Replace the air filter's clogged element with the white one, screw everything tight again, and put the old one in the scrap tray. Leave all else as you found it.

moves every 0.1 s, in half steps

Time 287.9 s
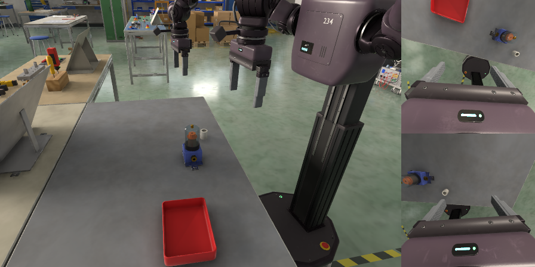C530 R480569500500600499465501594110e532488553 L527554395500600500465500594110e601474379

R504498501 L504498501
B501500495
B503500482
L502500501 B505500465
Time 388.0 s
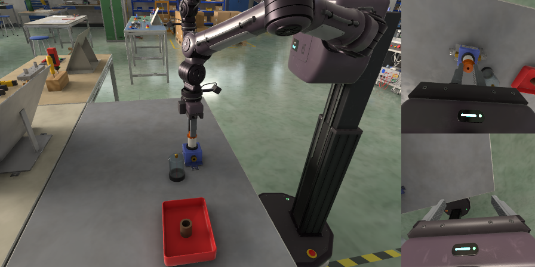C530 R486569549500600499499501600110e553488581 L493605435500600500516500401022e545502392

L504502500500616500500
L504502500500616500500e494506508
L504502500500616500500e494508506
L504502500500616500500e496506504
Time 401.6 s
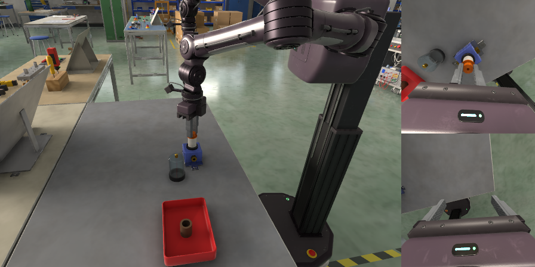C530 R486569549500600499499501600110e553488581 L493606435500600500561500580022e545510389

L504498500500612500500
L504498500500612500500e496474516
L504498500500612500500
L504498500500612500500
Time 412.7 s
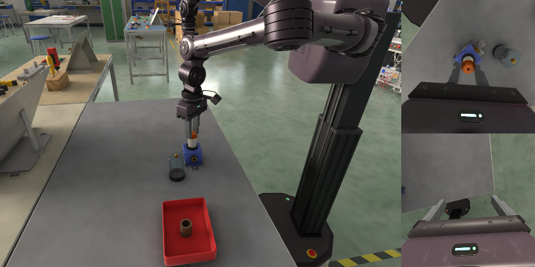C530 R486569549500600499499501600110e553488581 L494607435500600500451500413031e545511388

L502498500498382500500e496502506
L502498500498382500500e496502506
L502498500500382500500e496502506
L504500500500382500500e498504502
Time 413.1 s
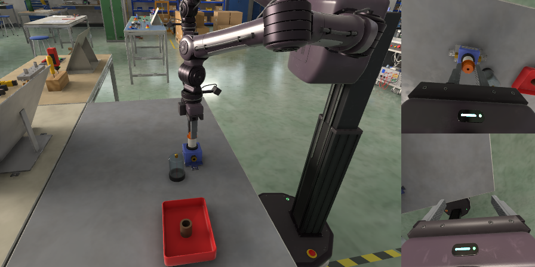C530 R486569549500600499499501600110e554489581 L494607435501600500538500407031e545511388

L502498500500382500500e496502506
L502498500500382500500e496502506
L502498500500382500500e496500506
L504500500500392500500
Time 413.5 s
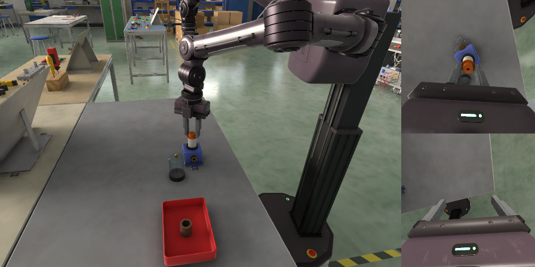C530 R486569549500600499499501600110e553488581 L494607435500600501596500472031e546511388

L502498500500432500500
hold
hold
L504500498498500500500
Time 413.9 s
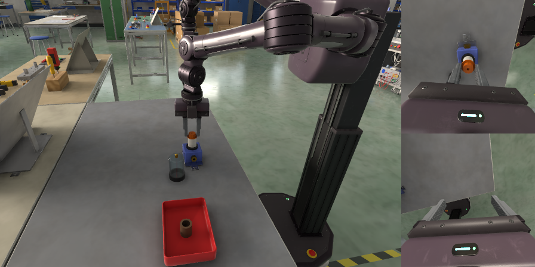C530 R486569549500600499499501600110e553488581 L493607435500600501600500502031e546513388

hold
hold
L502498500500500500469
hold
hold
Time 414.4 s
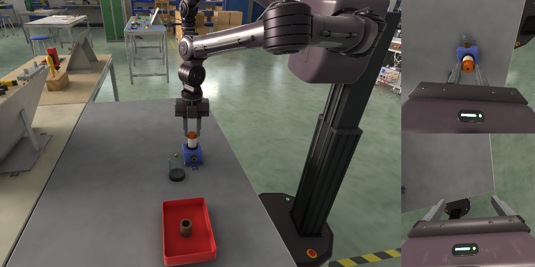C530 R486569549500600499499501600110e553488581 L494607435501600500600499502026e545513388

hold
hold
hold
L504498500500510500500
L504498500500550500500
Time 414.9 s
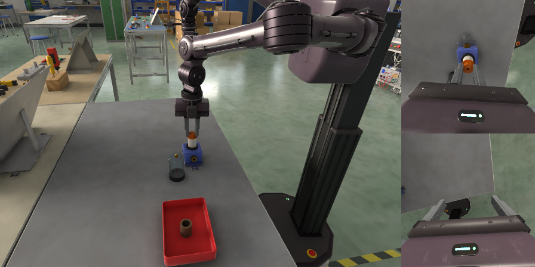C530 R486569549500600499499501600110e553488581 L494607435500600500600500499022e545513388

L504498500502592500500e496478512
L504498500502610500500
L504498500500614500500
L504498500500616500500
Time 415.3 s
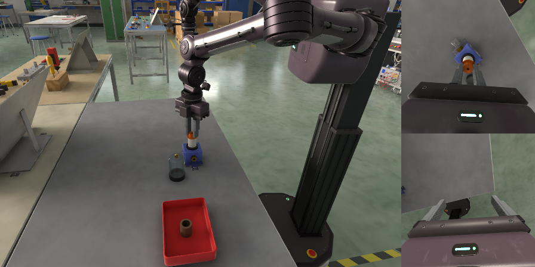C530 R486569549500600499499501600110e554488581 L493607435500600500578500438022e545508390

L504498500500616500500
L504498500500614500500
L504498500500616500500
L504498500500616500500e496496508
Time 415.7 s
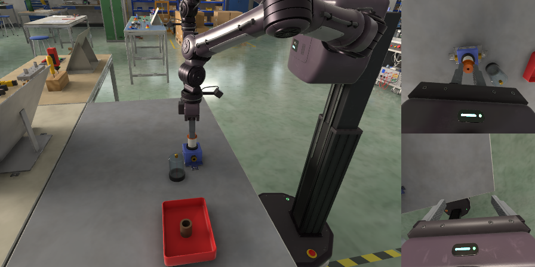C530 R486569549500600499499501600110e554488581 L493607435500600500491500400022e545503392

L504498500500614500500e496504504
L504498500500614500500e496506504
L504498500500614500500
L504498498500600500500e496506504
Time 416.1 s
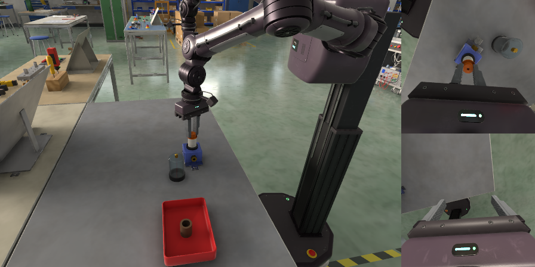C530 R486569549500600499499501600110e554488581 L493607435500600500418500443022e545503392

L504498498500584500500
L504498498500566500500
L504498498500554500500e496504506
L504498500500544500500e494516504
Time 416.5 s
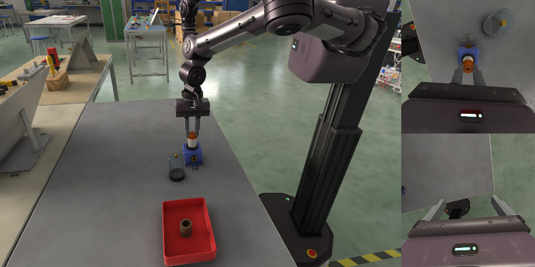C530 R486569549500600499499501600110e554488581 L494607435500600500400500491023e545503392

L504498500500536500500
L504498500500530500500
L504498500500524500500
hold
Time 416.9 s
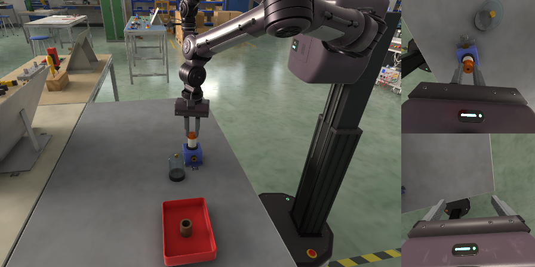C530 R486569549500600499499501600110e554488581 L494607435500600500401500513023e545504391

hold
L504498500500504500540
L504496500500504500540
L504496500500502500540
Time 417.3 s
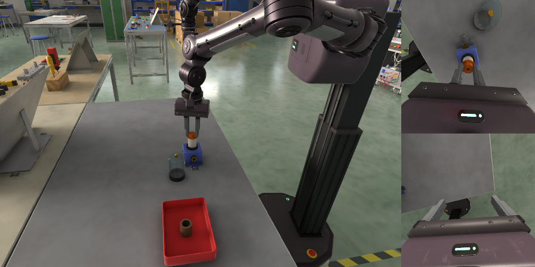C530 R486569549500600499499501600110e554488581 L494607435500600500401500515029e545503391

L502496498500502500540
L502498498500502500530
L502498500500500500500
L502488500500494500500
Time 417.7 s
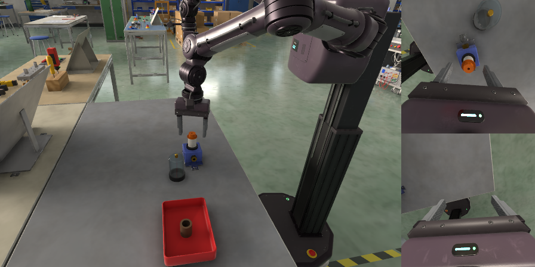C530 R486569549500600499499501600110e553488581 L494606435500600500401500515074e545503391

L500476496500480500500
L498470490500444500500
L494472482500408500500
L490482468500392500500
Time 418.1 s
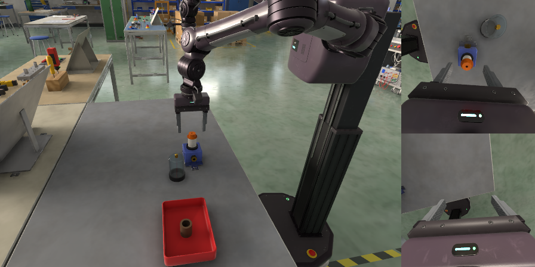C530 R487569549500600499499501600110e554488581 L493601433500600500403500475074e547503389

L484492454500390500500
L475498436500390500500
L469502424500390500500
L471508426500390500500
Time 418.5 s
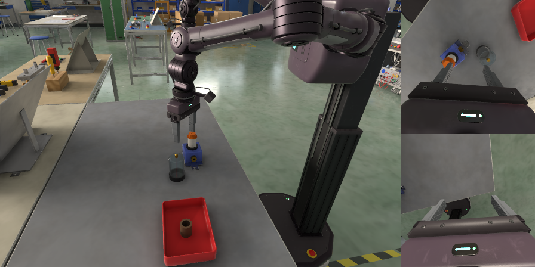C530 R486569549500600499499501600110e553488581 L487600420500600500455500411074e548508385

L475512436500388500500e496520500
L484516454498388500500e492512508
L490518472498392500500e492516508
L496518486498408500500e492518508
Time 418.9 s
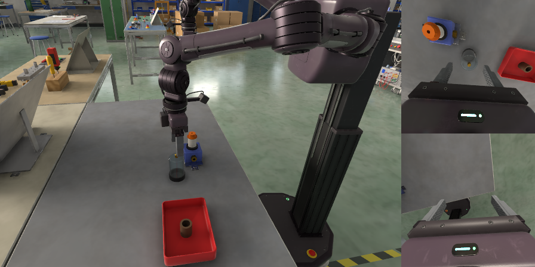C530 R486569549500600499499501600110e553488581 L482604409501600500537500407074e548512384

L498514494500428502500
L500510498500460502500
L502506498
L504502500500498500500
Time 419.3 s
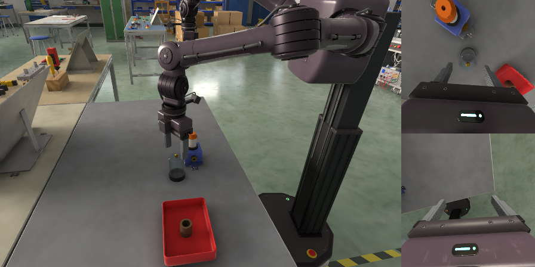C530 R486569549500600499499501600110e554488581 L482607408500600500566500425074e548515383

hold
hold
hold
L502514500
L502532502
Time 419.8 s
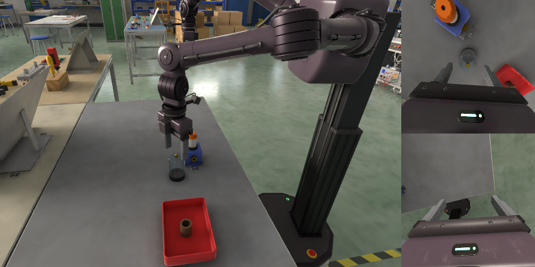C530 R486569549500600499499501600110e554488581 L482607408500600501566500425074e548515384

L504546502
L504552500
L502542500
L504528500
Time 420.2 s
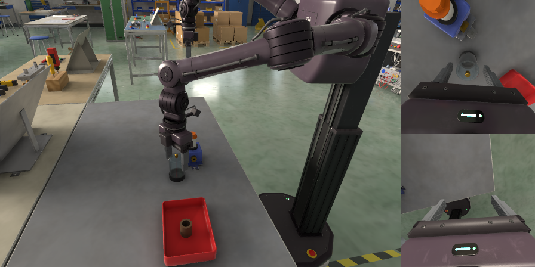C530 R486569549500600499499501600110e554488581 L482619408500600500566500425074e547521385

L504516502
L502508500
L502502500
hold
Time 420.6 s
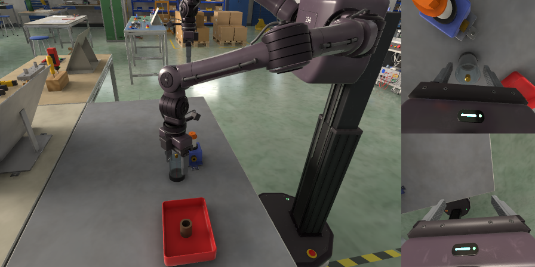C530 R487569549500600499499501600110e554488581 L482621408500600500566500425074e547522386

hold
hold
L502498500500500500470
hold
hold
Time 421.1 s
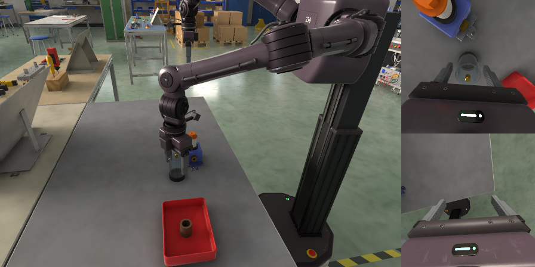C530 R486569549500600499499501600110e554488581 L482621408500600500566500425073e546522386

hold
hold
L504498502
hold
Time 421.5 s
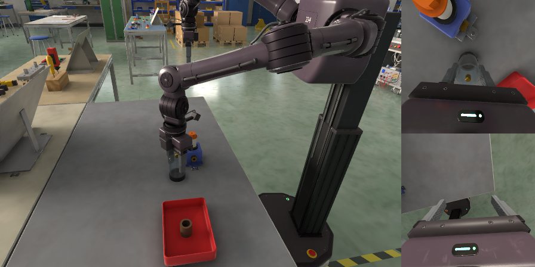C530 R486569549500600499499501600110e554488581 L482621409500600500566500425050e546522386

hold
hold
L502498500500500500490
hold
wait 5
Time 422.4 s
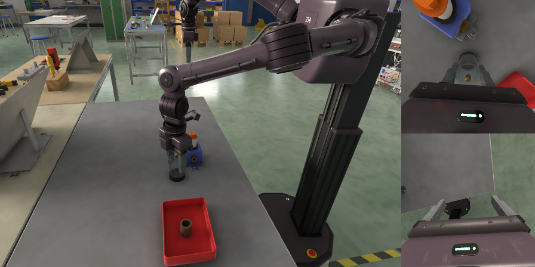C530 R486569549500600499499501600110e554488581 L482621408500600500566500425050e546522386

L504482500500494500500
L504460500500482500500
L502430500498446500500e500468500
L504406500498410500500e504450498
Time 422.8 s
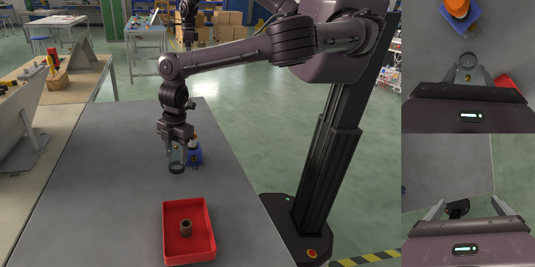C530 R486569549500600499499501600110e554488581 L481610408500600500585500447050e547518384

L504394502500396500500e504436504
L506398506500392500500e504428512
L510414516500392500500e502436516
L516436530500392498500e500458516
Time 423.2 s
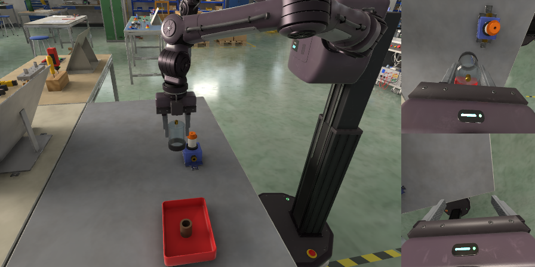C530 R487569549500600499499501600110e554488581 L482592410499600500599501516050e550503384

L524460550500392498500e498480512
L531476566500392500500e494500508
L537488576500394500500e488514510
L539496578500394500500e484514516
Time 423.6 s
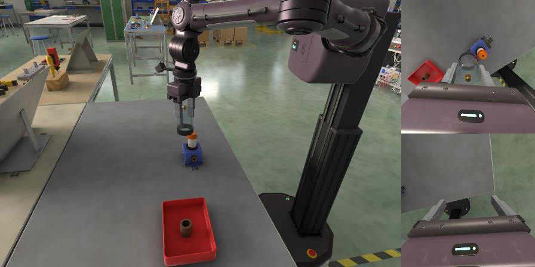C530 R486569549500600499499501600110e553488581 L488586423500600500556500583050e550502385

L533508566502394500500e486496522
L524518550502394500500e490476526
L516522528502408500500e490488520
L508522512500426500500e490510510
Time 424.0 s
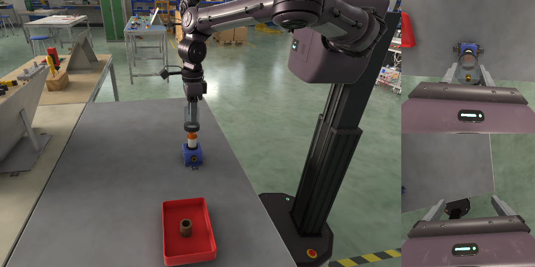C530 R487569550500600499499501600110e553488581 L494590435500600500477500597050e548499388

L504518502500456500500
L502512500
hold
hold
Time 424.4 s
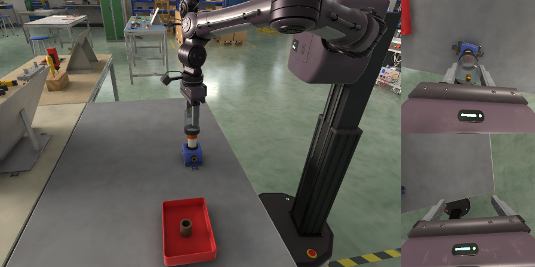C530 R486569549500600499499501600110e553488581 L494593435500600500465500594050e548502389

hold
hold
L504516498
L504534498
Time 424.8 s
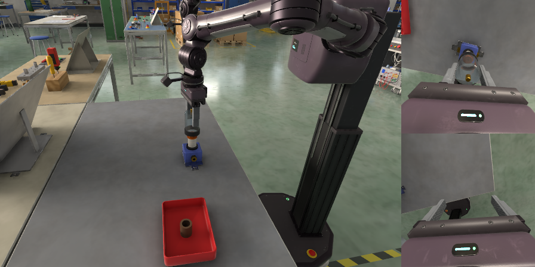C530 R487569549500600499499501600110e554488581 L494594435500600500465500594050e547502388

L502548498
L502552500
L504546500
L504532500
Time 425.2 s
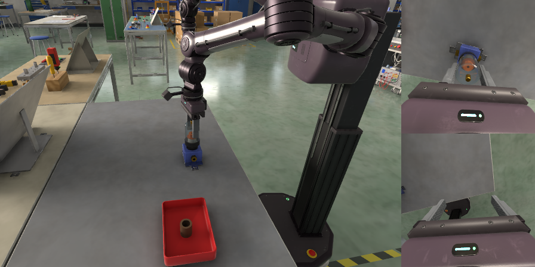C530 R486569549500600499499501600110e553488581 L494606435500600500465500594050e546508389

L502520500
L504510500
L504504500
hold
hold
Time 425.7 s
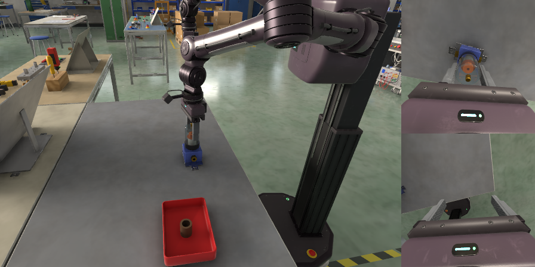C530 R487569549500600499499501600110e553488581 L494607435500600500465500594050e545509389

L502504500500546500500e496488510
L502504500500594500500
L502504500500612500500e494478518
L502504500500614500500
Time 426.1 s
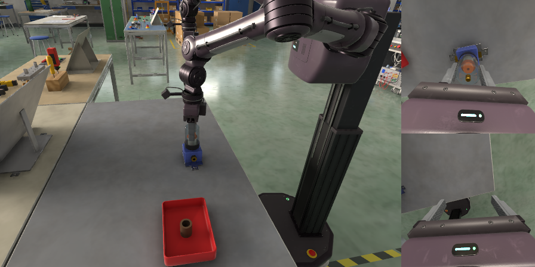C530 R487569549500600499499501600110e553488581 L494607435500600500519500598050e545505391

L502504500500614500500e496498508
L502504500500614500500e496512502
L502504500500614500500
L502504500500614500500e496502506
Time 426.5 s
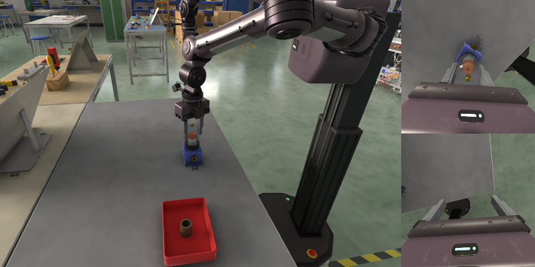C530 R487569549500600499499501600110e553488581 L494607435500600500587500550050e545504391

L502504500500614500500
L502504500500612500500e494506508
L502504502500614500500e494510506
L502504502500614500500e494506508
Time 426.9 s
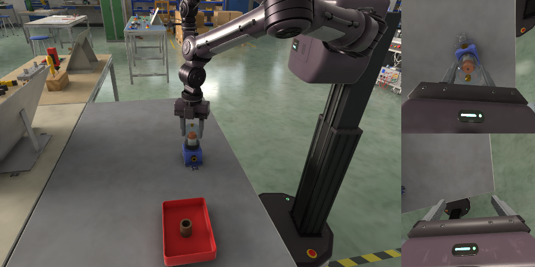C530 R487569549500600499499501600110e553488581 L493608435500600500598500478050e545504391

L502504502500614500500e494506508
L504504502500614500500
L504504502500614500500e494508506
L504504502500614500500
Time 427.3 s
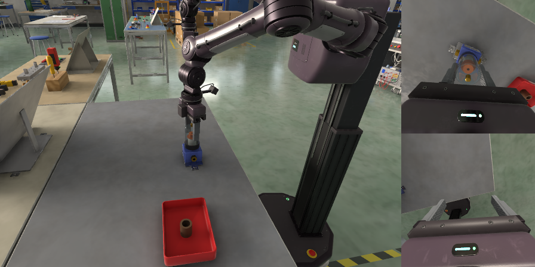C530 R486569549500600499499501600110e553488581 L493608435500600500537500407050e545504392

L504504502500614500500e494506508
L504504502500614500500e494506508
L504504502500614500500e496508504
L504504502500614500500e496506504
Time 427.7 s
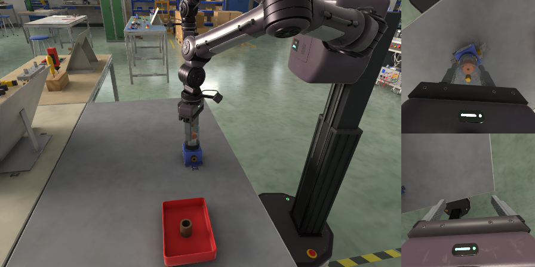C530 R487569549500600499499501600110e553488581 L493608435500600500455500411050e545504392

L504504500500614500500e496502506
L504504500500614500500e496506504
L504504500500614502500
L504504500500614502500e496508504
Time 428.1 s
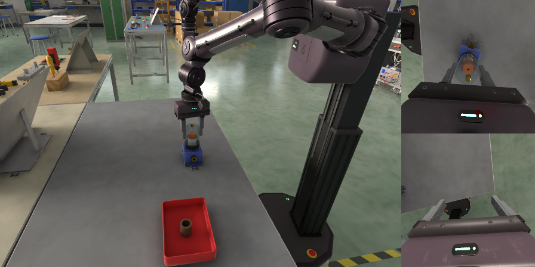C530 R487569549500600499499501600110e553488581 L493608435500600500403500476050e545504392

L504504500500614500500
L504502500500614500500
L504502500500614500500
L504502498500604500500
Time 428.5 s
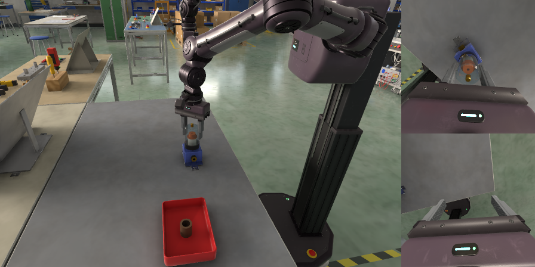C530 R487569549500600499499501600110e553488581 L494608435500600500418500557050e545501394

L504502498500566500500
hold
hold
hold
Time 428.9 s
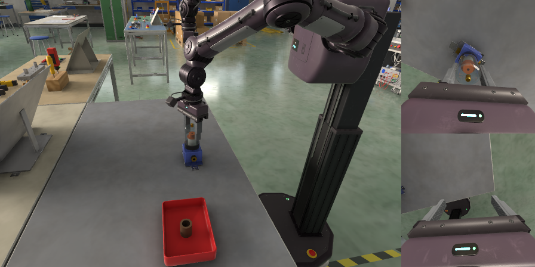C530 R487569549500600499499501600110e553488581 L494608435500600500438500578050e545499395

L502502500500498500510
L502500500500496500500
L502498500
L502496498500494500500
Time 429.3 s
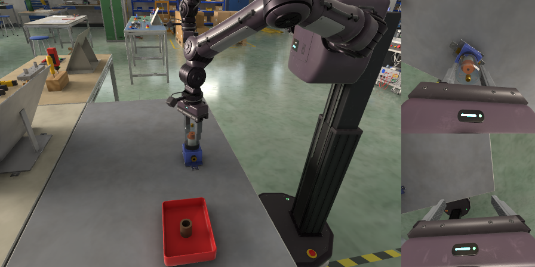C530 R486569549500600499499501600110e553488581 L494608435500600500436500577056e545499395

L502496498500476500500
L502498500500452500500
L504498500500420500500
L504498500500394500500
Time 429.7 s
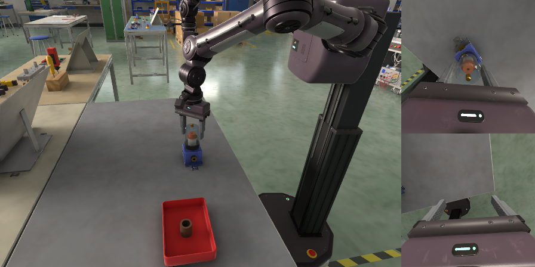C530 R486569549500600499499501600110e554488581 L494607435500600500408500540060e545502393

L502498498500384502500
L502500498500384502500
L502500500500384500500e496524498
L502500500500382500500
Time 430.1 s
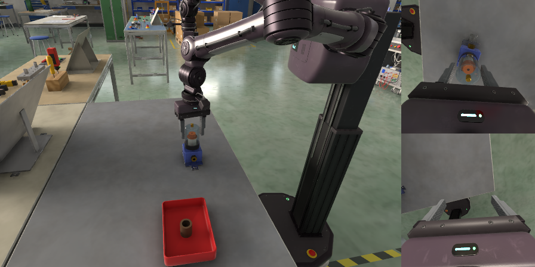C530 R486569549500600499499501600110e554488581 L494607435500600500411500454060e545508390

L502498500500382500500
L504498500500382500500
L502500498500382500500e498520498
L502500498500382500500e496504506
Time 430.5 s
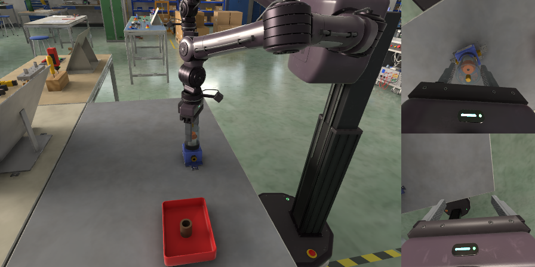C530 R486569549500600499499501600110e553488581 L494608435500600500481500402060e545513388

L502498500500382500500
L504498502500384500500e494500510
L504500500498382500500
L502498500498382502500e494498510
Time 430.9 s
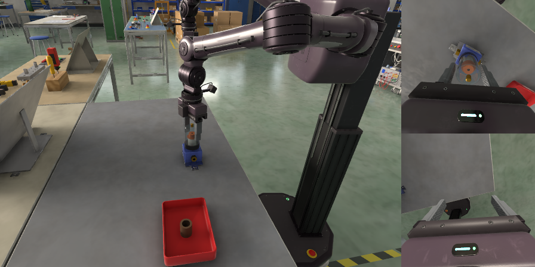C530 R486569549500600499499501600110e553488581 L493607435500600500556500417060e545513388

L504500498500382500500e498498504
L502496500500384500500e496500506
L502498500500382500500e496502506
L502500500500382500500e496500506
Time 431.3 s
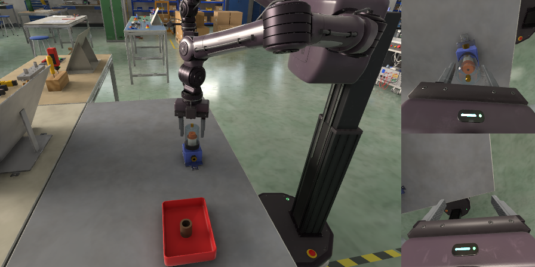C530 R486569549500600499499501600110e553488581 L494607435500600500600500503060e545512388

L504500500500382500500e498504502
L504498500500382500500e496500506
L504498498500382500500e496502506
L502498500500382500500e496500506
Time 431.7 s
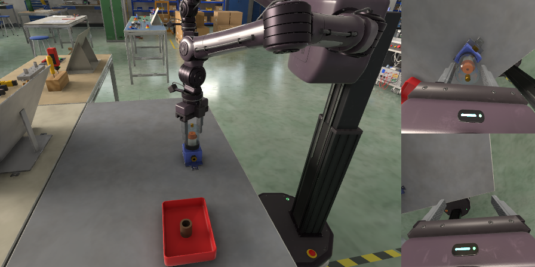C530 R486569549500600499499501600110e553488581 L494607435500600500560500580060e545512388

L502500500500382500500e496504506
L502498500500384500500e496502506
L502498500500384500500
L502498498500390500500e498516500
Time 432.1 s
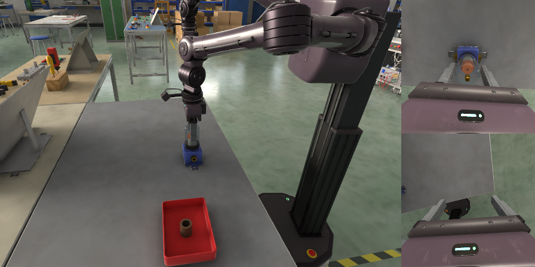C530 R486569549500600499499501600110e553488581 L494607435500600500476500597060e545513388

L504500498500432500500
L502498500500476500500
hold
hold
L504500500500500500484
